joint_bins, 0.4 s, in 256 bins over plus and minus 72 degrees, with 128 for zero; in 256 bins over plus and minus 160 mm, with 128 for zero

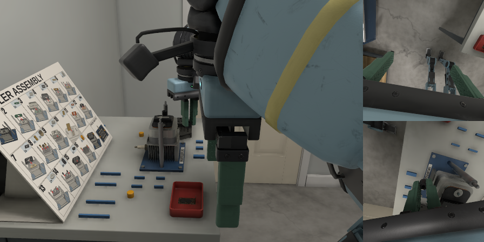R joints 118 50 -83 118 95 -97 -47, 438 -212 138, 1 0 -100, 90 44 1, 12. L joints 130 57 -71 113 -69 115 -118, 411 287 282, 0 0 -100, 0 -100 0, 110. Torso joints 418. Base. Camera 452 575 471, 1 -92 -39, -100 -1 0

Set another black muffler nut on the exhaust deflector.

130 122 132 111 129 122 39 0 128 128 128 128 128 128 128 255 128 128 128 128
